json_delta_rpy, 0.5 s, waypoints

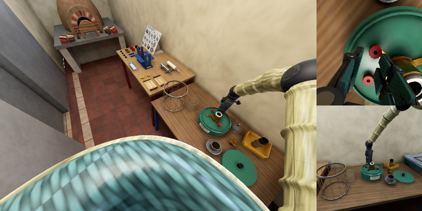R 886 -18 846, 0 0 -100, -99 -14 0, 31. Base. Camera 107 49 1620, 46 40 -80, 66 -75 0

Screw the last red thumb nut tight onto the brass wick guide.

{"arm": {"position": {"x": -6.3, "y": 31.9, "z": 7.4}, "rotation": {"roll": 0.2, "pitch": 0.2, "yaw": 59.7}}}
